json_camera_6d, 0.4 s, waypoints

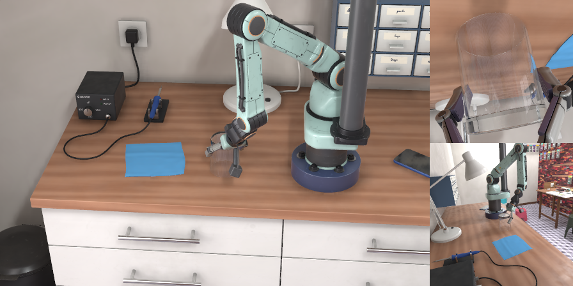R 25 18 1790, -21 27 94, -95 18 -26, 73. Camera 1046, -1 -84 -54
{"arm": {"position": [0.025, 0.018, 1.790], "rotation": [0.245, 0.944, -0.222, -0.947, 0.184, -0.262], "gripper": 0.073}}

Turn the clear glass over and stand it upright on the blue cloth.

{"arm": {"position": [0.024, -0.011, 1.771], "rotation": [0.245, 0.943, -0.224, -0.947, 0.185, -0.261], "gripper": 0.061}}
